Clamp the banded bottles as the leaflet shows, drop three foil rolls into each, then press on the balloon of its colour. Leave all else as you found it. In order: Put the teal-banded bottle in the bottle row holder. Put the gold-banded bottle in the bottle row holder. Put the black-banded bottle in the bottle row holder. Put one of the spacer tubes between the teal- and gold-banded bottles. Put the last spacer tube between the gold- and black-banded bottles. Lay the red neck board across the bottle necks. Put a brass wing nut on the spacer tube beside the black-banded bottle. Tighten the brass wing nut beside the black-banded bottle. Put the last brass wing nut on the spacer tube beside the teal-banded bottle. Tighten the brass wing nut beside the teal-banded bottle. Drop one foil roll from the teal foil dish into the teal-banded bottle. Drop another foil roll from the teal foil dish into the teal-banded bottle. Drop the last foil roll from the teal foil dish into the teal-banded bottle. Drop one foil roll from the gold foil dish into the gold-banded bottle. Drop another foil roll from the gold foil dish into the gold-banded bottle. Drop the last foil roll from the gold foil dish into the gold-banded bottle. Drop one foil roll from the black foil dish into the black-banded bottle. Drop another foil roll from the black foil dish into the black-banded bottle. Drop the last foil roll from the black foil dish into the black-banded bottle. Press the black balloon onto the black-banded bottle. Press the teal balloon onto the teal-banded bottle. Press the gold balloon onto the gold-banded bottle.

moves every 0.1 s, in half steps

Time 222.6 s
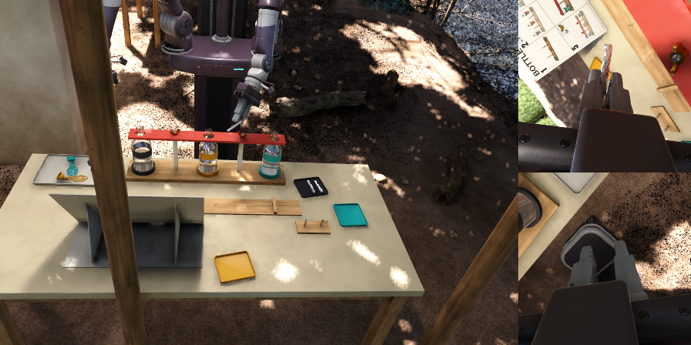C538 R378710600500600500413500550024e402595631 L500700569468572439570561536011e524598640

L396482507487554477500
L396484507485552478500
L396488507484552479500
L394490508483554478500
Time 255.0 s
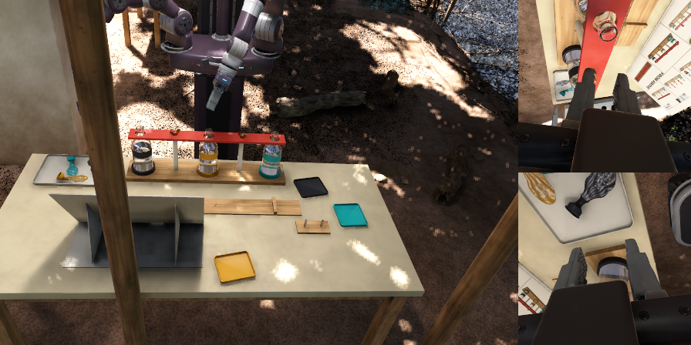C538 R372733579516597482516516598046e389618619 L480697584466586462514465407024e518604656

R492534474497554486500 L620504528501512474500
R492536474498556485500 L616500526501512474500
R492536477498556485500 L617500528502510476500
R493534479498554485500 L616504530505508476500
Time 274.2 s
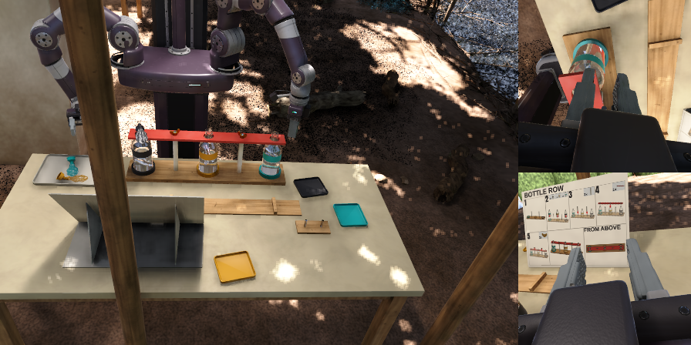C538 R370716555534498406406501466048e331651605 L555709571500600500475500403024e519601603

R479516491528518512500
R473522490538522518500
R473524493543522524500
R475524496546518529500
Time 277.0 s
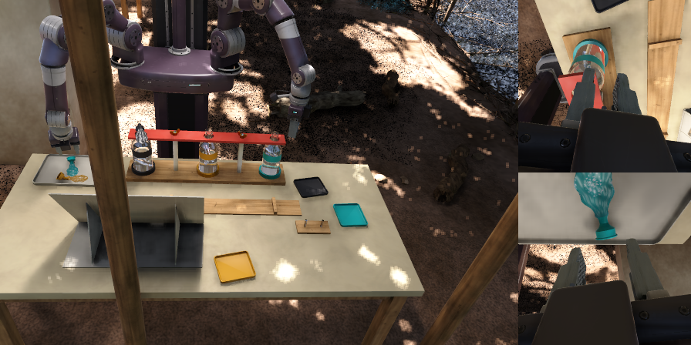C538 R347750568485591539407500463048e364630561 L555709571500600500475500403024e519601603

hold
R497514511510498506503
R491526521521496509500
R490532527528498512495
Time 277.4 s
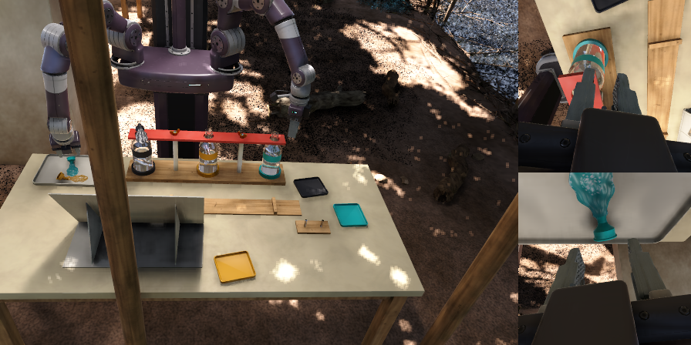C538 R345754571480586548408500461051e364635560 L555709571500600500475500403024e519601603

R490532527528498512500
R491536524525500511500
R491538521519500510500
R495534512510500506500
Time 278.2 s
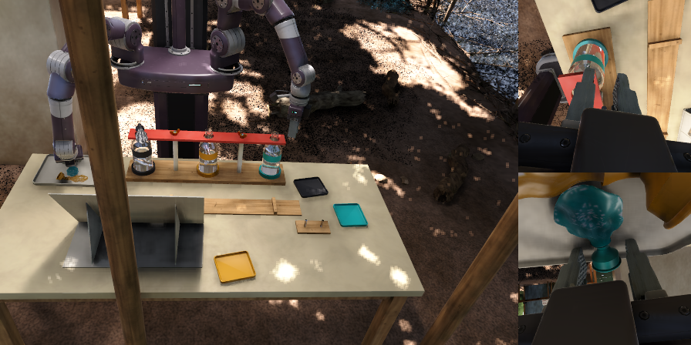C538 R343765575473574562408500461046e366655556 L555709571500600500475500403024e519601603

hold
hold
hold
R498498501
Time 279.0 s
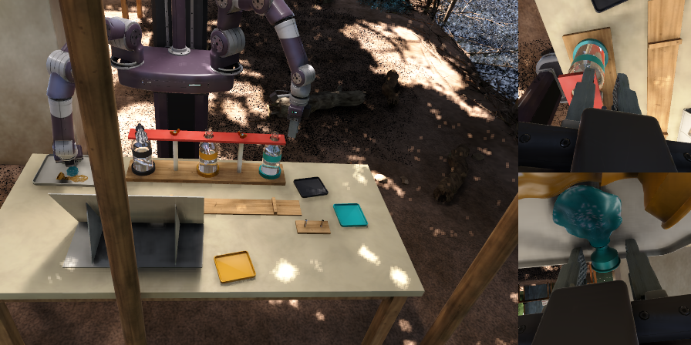C538 R343765575473574562408500461046e366655556 L555709571500600500475500403024e519601603

hold
hold
R500496500
hold
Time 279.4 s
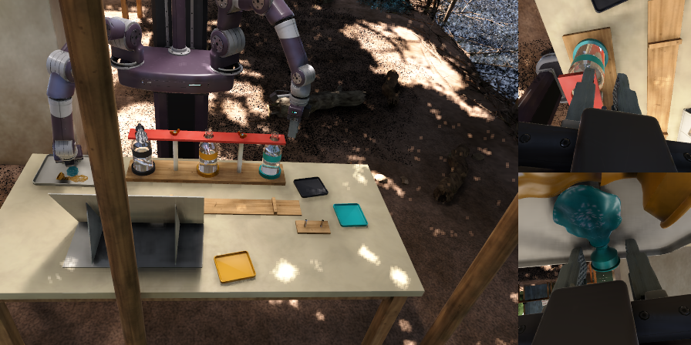C538 R343764575473574562408500461046e366655556 L555709571500600500475500403024e519601603

hold
hold
R499500503500500500460
R499500503500500500460
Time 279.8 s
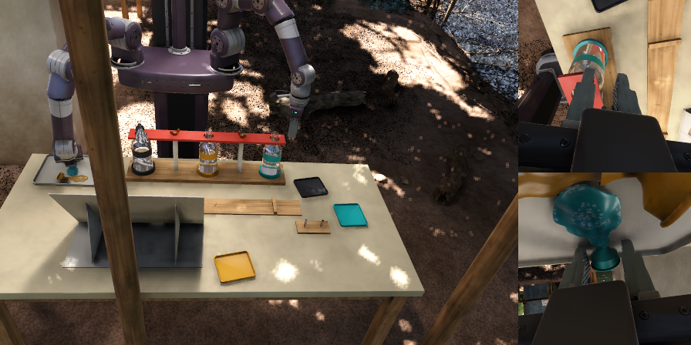C538 R343764575473574562408500461031e366655556 L555709571500600500475500403024e519601603

R499498503500500500462
hold
hold
hold
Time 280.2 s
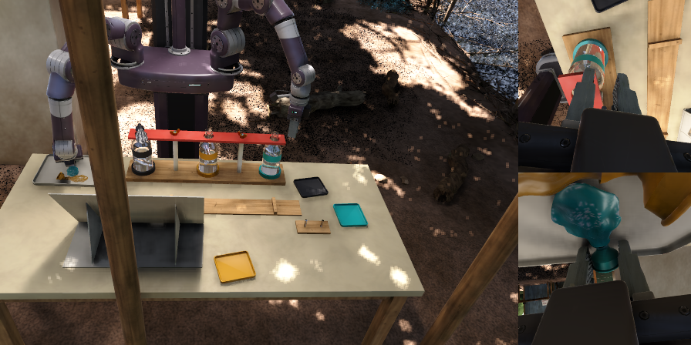C538 R343764575473574562408500461031e366655556 L555709571500600500475500403024e519601603

hold
R500500500
hold
hold
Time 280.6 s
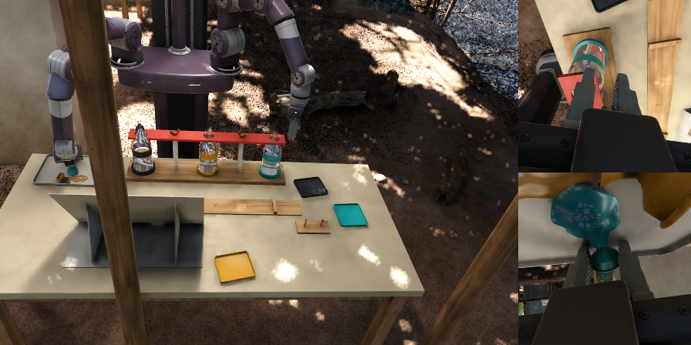C538 R343764575473574562408500461031e366655556 L555709571500600500475500403024e519601603

hold
R501470502
R501442502500502500500
R508428502
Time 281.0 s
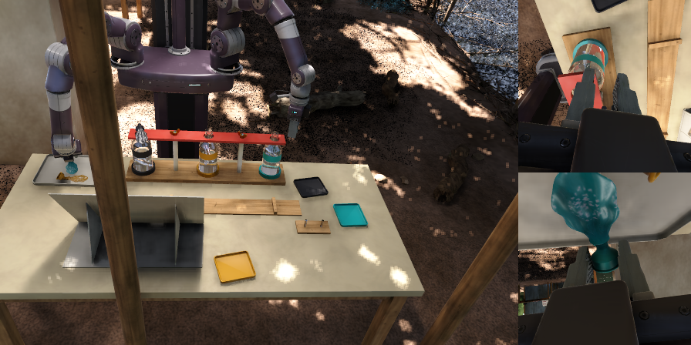C538 R343757575474574561408499461031e366649556 L555709571500600500475500403024e519601603

R516428504
R536428507502502499500
R555428508
R568430510
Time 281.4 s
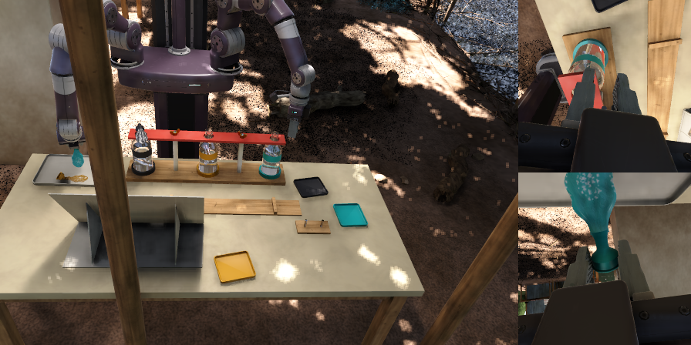C538 R352742576474574561408499461031e372634557 L555709571500600500475500403024e519601603

R572434509
R566442511
R556452509502500499500
R533472506
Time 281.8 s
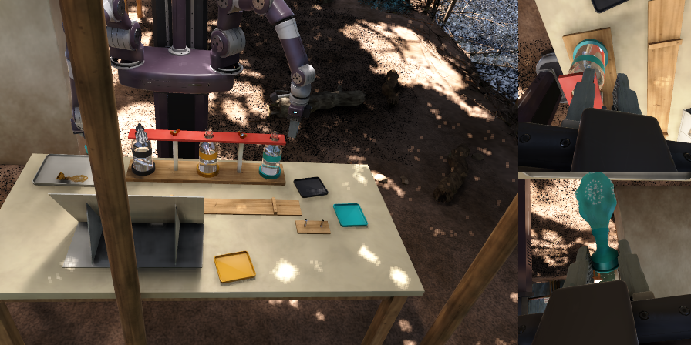C538 R365731577473574561408499461031e383622558 L555709571500600500475500403024e519601603

hold
hold
hold
hold
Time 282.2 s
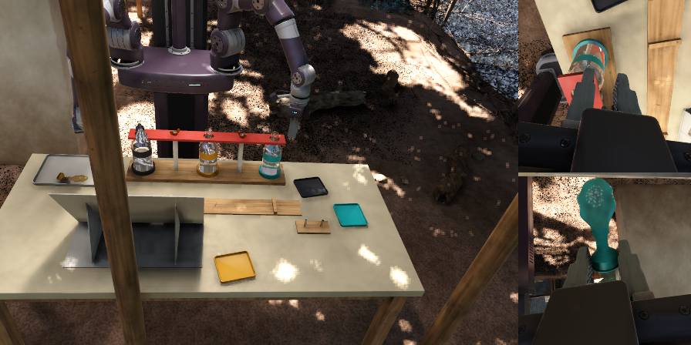C538 R366731577474574562408500461031e384621559 L555709571500600500475500403024e519601603

hold
B494504500
B483511500
B470518499
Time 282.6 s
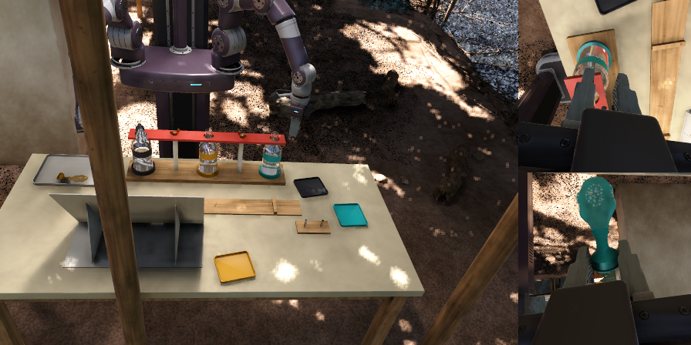C538 R368731581474574562408500461031e386621562 L557709575500600500475500403024e521601607

B460524499
B453529499
B449532499
B447533499
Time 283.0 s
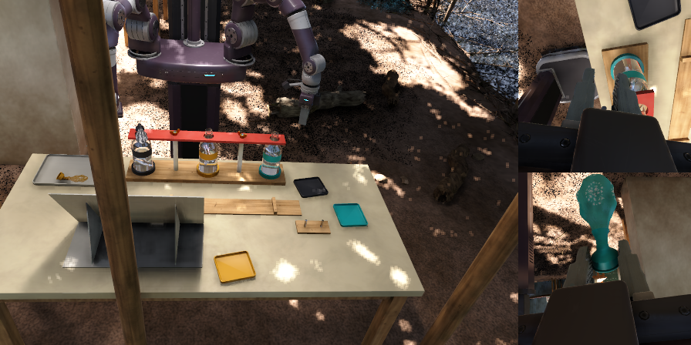C538 R378730604474574562408500462031e395621582 L568709597500600500474500403024e530601627

B450532499
B456528499
B464523499
B473516499
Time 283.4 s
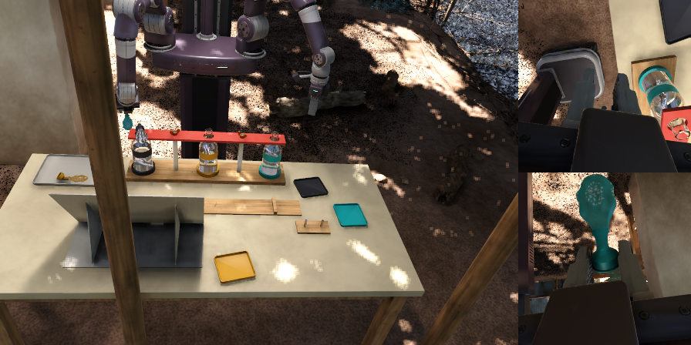C538 R388730623474574562408499462031e405621602 L577709616499600499474499403024e541601646

B486508499
hold
hold
hold
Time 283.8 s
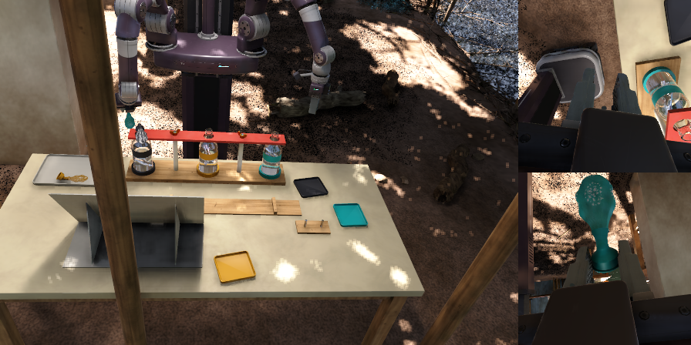C538 R388731624474574562408500462031e407621606 L577709617500600500474500403024e542601650

hold
hold
hold
hold
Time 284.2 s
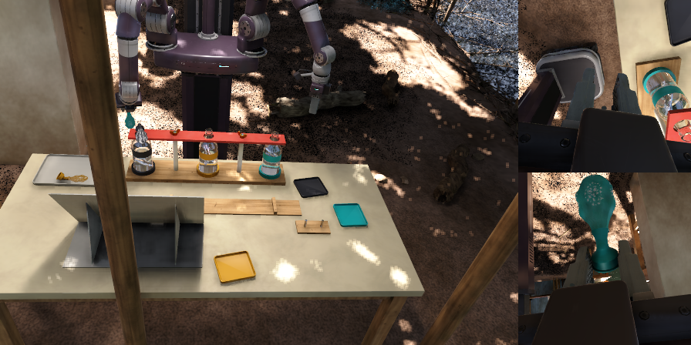C538 R389730625474574562408500462031e407621606 L578709618500600500474500403024e542601650

hold
R530490497492500493500
R565480493480500486500
R588470489470500480500
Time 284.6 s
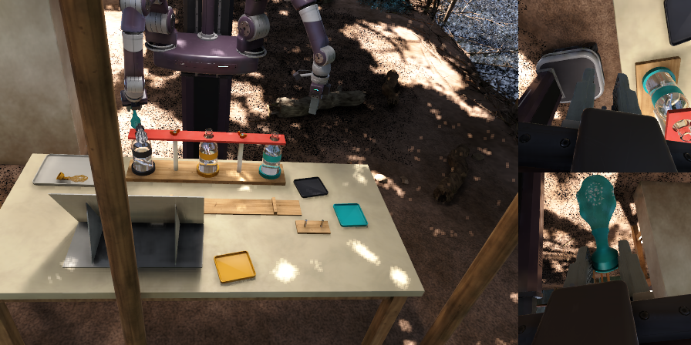C538 R398728623478581555408502461031e411616608 L578709617500600500474500403024e542601650

R599466485466498476500
R602462481464494477500
R603460478463492475500
R601460475461488476500
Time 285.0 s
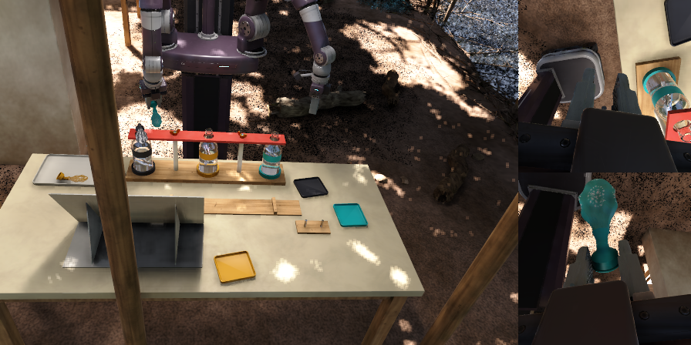C538 R419720619490595530411504455031e422601620 L578709617500600500474500403024e542601649

R600458473459484477500
R600456470459482480500
R599454469458480483500
R598452467460482482500
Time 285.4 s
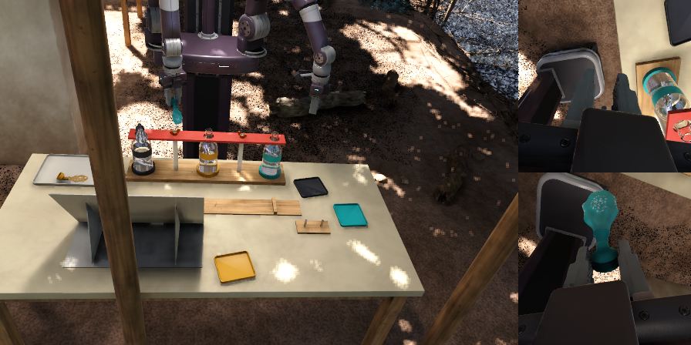C538 R441711612499600499418499442031e430590636 L578709617500600500474500403024e542601649

R599452464462488478500
R600452461462492473500
R602452460463494471500
R604452461465496467500e511492524
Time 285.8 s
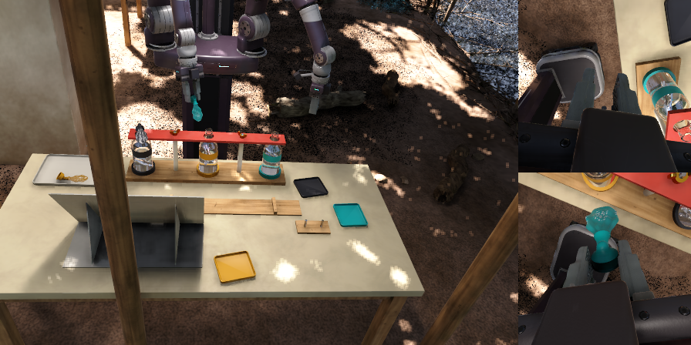C538 R461702603518594473421497438031e432586645 L578709617500600500474500403024e542601649

R607454462467498466500
R612458462468498463500
R612462462469496462500
R609468461468496468500
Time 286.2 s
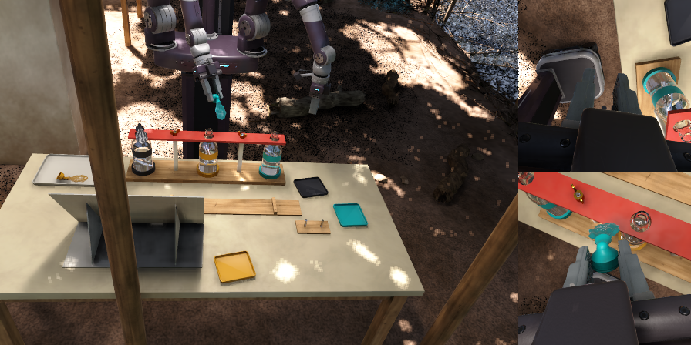C538 R485694594540579454422503437031e437587647 L578709617500600500474500403024e542601649

R606476460467498470500
R606486460466500473500
R605494463467502475500
R603506467468502477500
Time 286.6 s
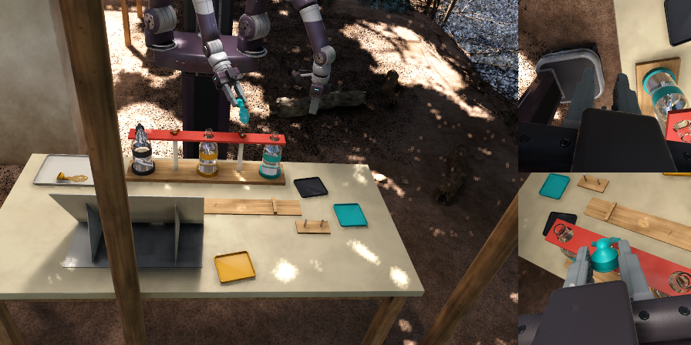C538 R508692586552558437422502437031e449596643 L578709617500600500474500403024e542601649

R601518472469502478500
R598528478472504479500
R594536483473506481500
R590544488477504483500
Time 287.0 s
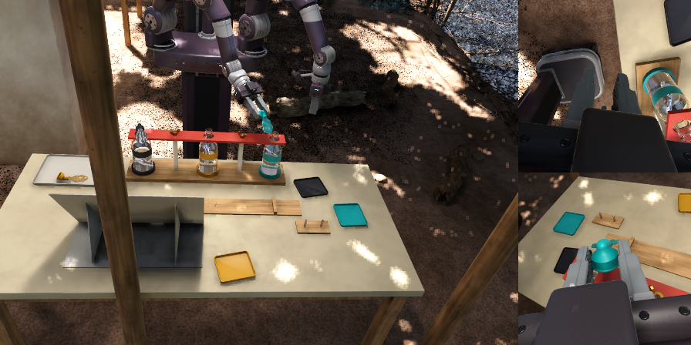C538 R529699580556537426420500440031e466613640 L578709617500600500474500403024e542600649

R583552492480504486500
R564558496485504490500
R541554500491502492500
R518534503495500496500
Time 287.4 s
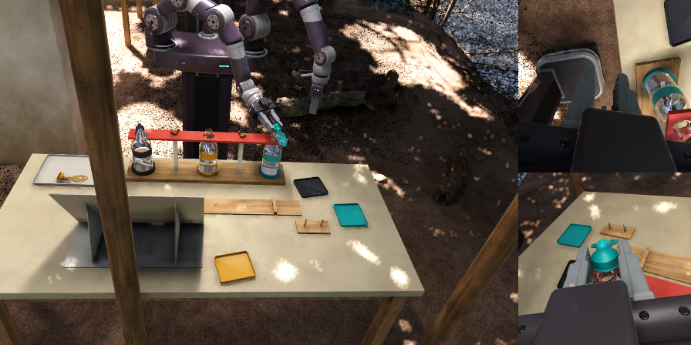C538 R541710579556526421418500442031e478634640 L578709617500600500474500403024e542600649

hold
R498500504
hold
hold
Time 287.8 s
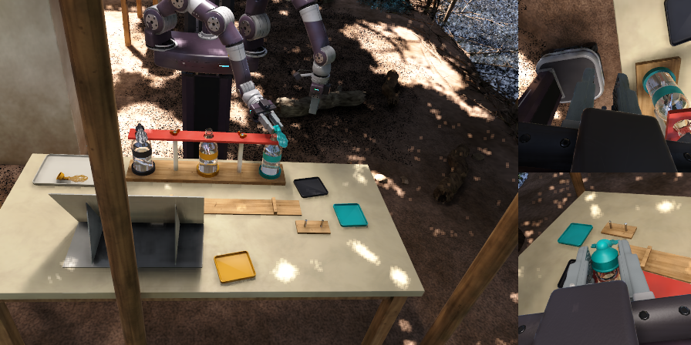C538 R541711579556526422419500442031e478635640 L578709617500600500474500403024e542600649

R500502500497500499500
R499506503496500498500
R499508503496500498500
R498508504496500498500
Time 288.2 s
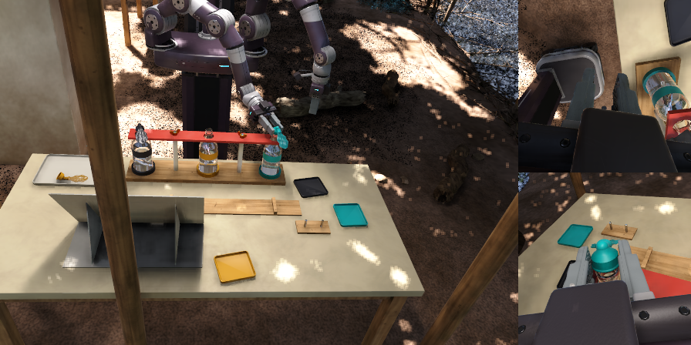C538 R542713579556524421419500442031e479638640 L578709617500600500474500403024e542600649

R496508505
R496508505496500498500
R494506506493500495500
R492502507489500493500
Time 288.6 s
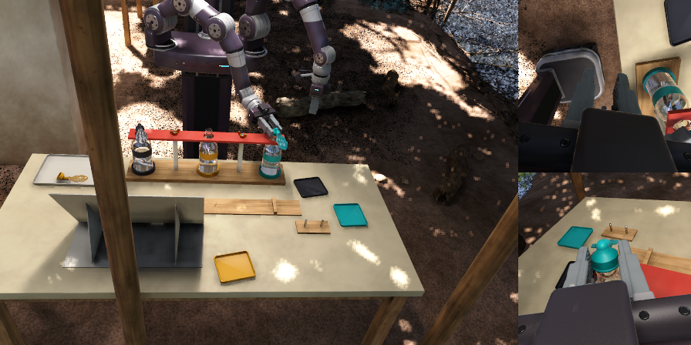C538 R541714580557519420419500442031e479641640 L578709617500600500474500403024e542600649

R494500506487500489500
R496502505484500488500
R498504504484500488500
R497504502484500488500
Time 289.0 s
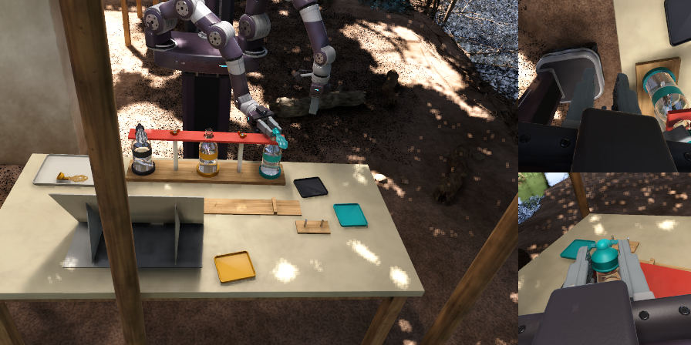C538 R541715580558505419419500442031e480649640 L578709617500600500474500403024e542600649

R498504501488500491500
R498506501492500493500
R498508501494500497500
R498508501496500498500
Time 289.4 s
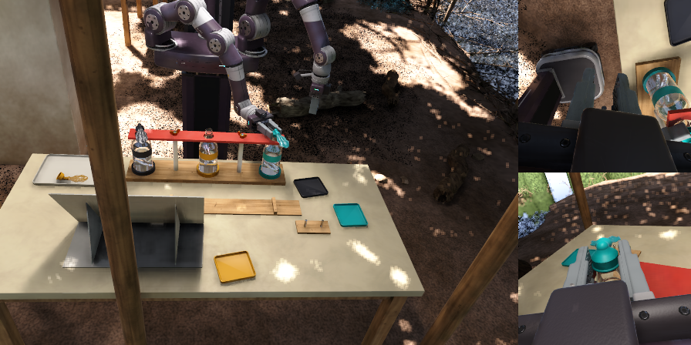C538 R541716580558497419419500442031e480656640 L578709617500600500474500403024e542600649

hold
hold
R498498501
R498490501500500500500
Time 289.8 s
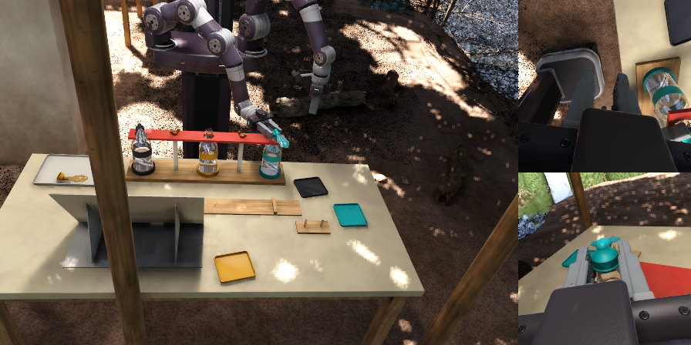C538 R541716580558497419419501442031e480656640 L578709617500600500474500403024e542601649

hold
hold
R499490503
R499492503
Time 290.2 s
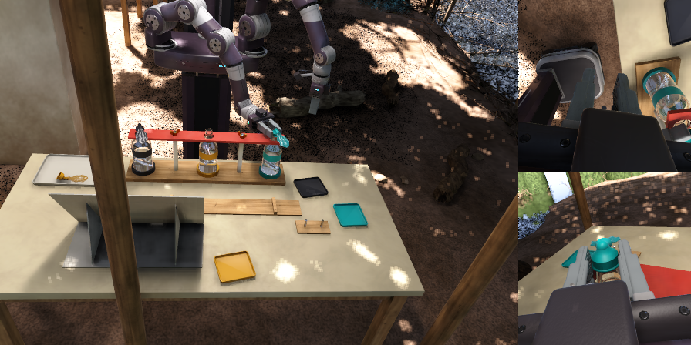C538 R541715580558497418418501442031e480655641 L578709617500600500474500403024e542600650

hold
hold
hold
hold
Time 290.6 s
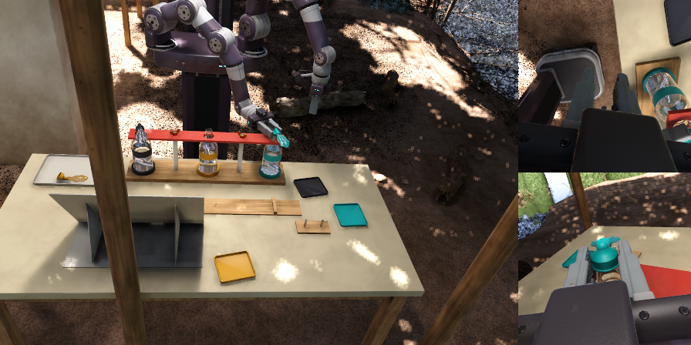C538 R541715580558497418418501442031e480655641 L578709617500600500474500403024e542600649

R497498502
hold
hold
hold
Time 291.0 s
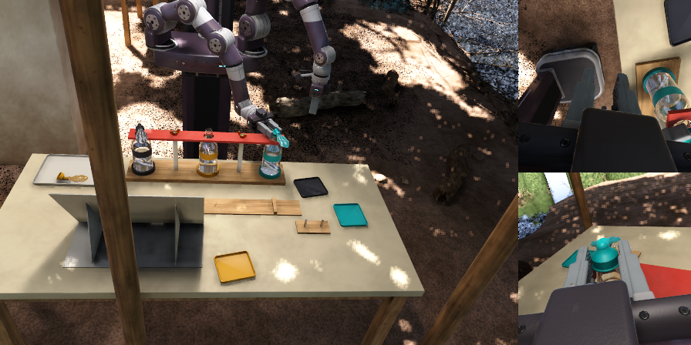C538 R541716580558497418418501442031e480655640 L578709617500600500474500403024e542600649

R499494503500500500517
hold
hold
hold
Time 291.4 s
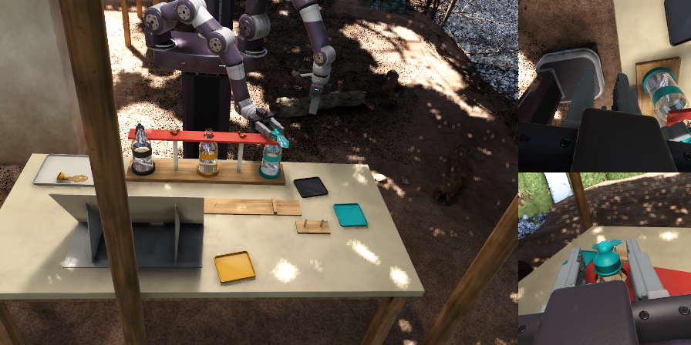C538 R542715580558497418418501442048e480655641 L578709617500600500474500403024e542600649

hold
hold
hold
hold
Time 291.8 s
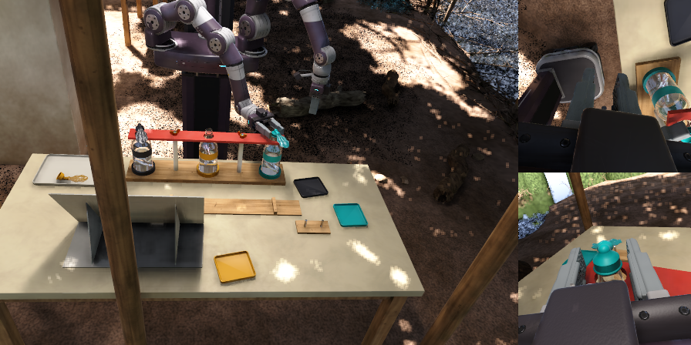C538 R542715580558497418418501442048e480655641 L578709617500600500474500403024e542600649

R497498502
R495498503
hold
hold
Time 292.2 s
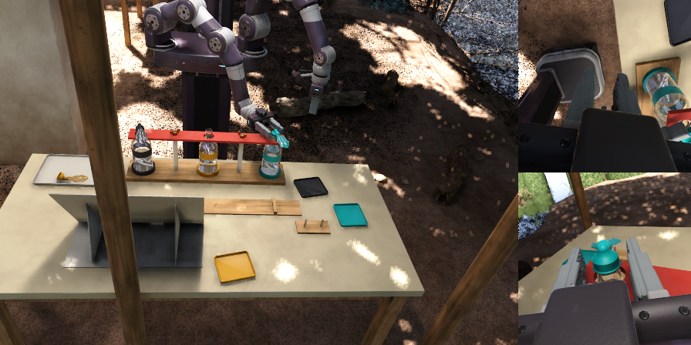C538 R541715580558497418418501442048e480655641 L578709617500600500474500403024e542600649

hold
Re510500497
R498498501497500499500e518496492
Re523492492
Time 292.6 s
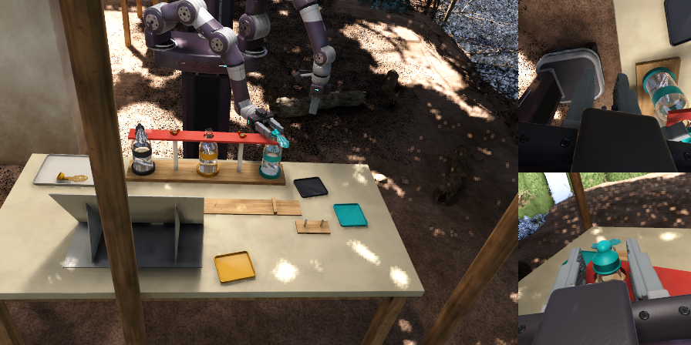C538 R541715580558496419418500442048e482654640 L578709617500600500474500403024e542600649

R497498502500500500500e523490492
Re521490493
R488498516
R473496538
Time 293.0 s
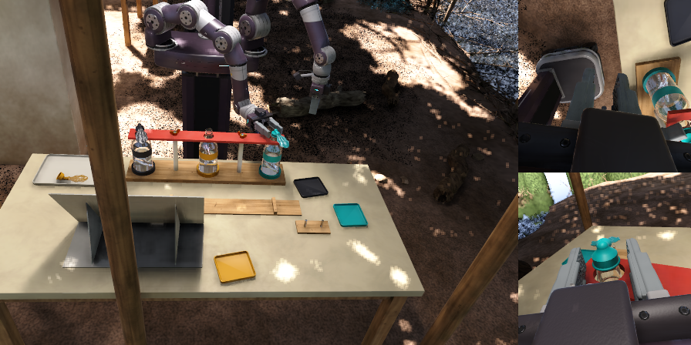C538 R540715582558497419419500442048e486652639 L578709617500600500474500403024e542600649

R459494558
R451498567498498501500
R449498559495494503500
R447496540493488504500
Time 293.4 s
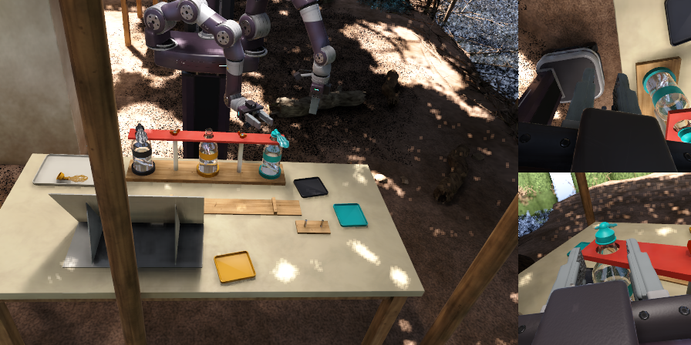C538 R530715595561497421421498439048e486649644 L578709618500600500474500403024e542600649

R435496516492488502500
R417492499496492500500
R404490488
R399486484499502498500
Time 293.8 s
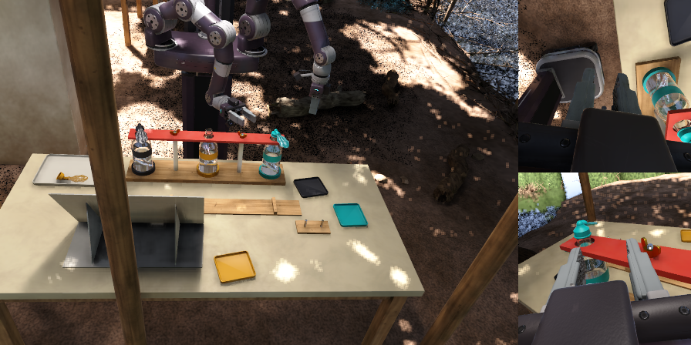C538 R512714595565496424424496435048e481647638 L578709617500600500474500403024e542600649

R400482481501506497500
R401478480502510496500e449484460 Le500502500
R405476483502510496500e442482471 Le500504500
R413476490502510496500e442482483 Le500504500
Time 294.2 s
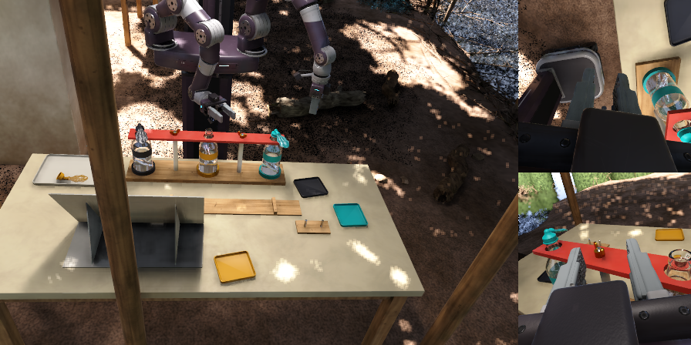C538 R492709591561498420420499439048e470644629 L578709617499600500474500403024e542601649

R438482496502508496500e455486494
R469490499e479494500
R491496500e497500502
Re501502502
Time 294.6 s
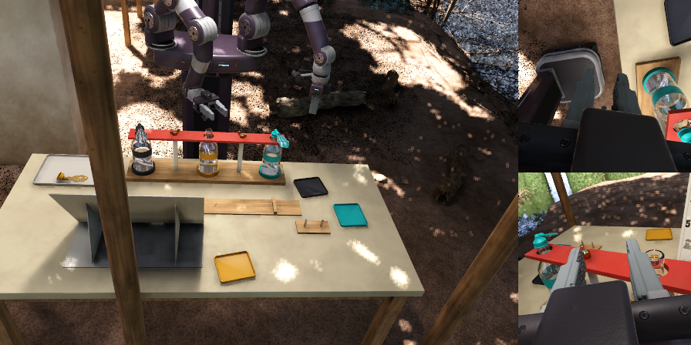C538 R487708591558498419419501442048e464642628 L578709617500600500474500403024e542601649

hold
B498496500
B494485500
B488471501
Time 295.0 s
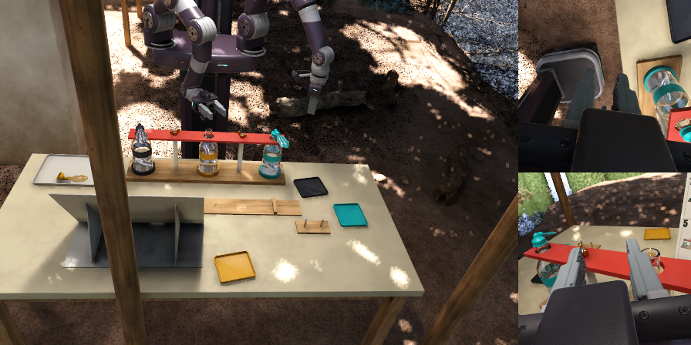C538 R484708592558498419419500442048e462643629 L575710618499600500474500403024e540601650

B482459501
B479453501
B480454501
B483461501
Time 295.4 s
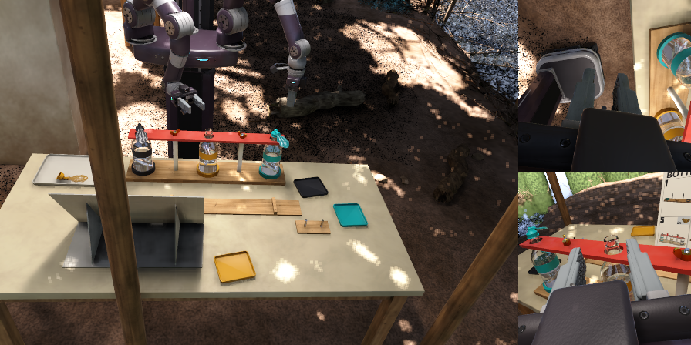C538 R462707599558497419419501441048e443643635 L553708626500600500474500403024e520600657

B489474500
hold
hold
hold
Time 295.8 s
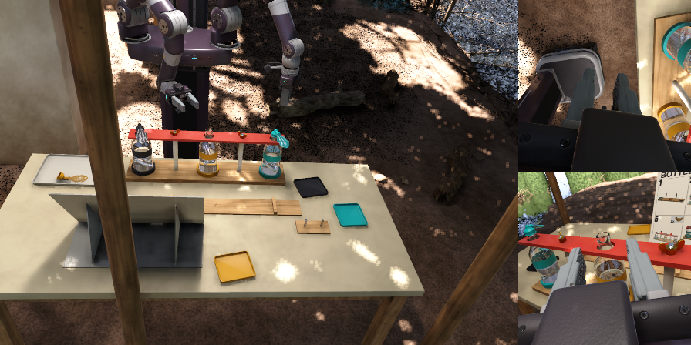C538 R459708600559497419419501441048e436642638 L550709627500600500474500403024e514601659

hold
hold
R489498501501500502500
R475506489506506515500e480476493
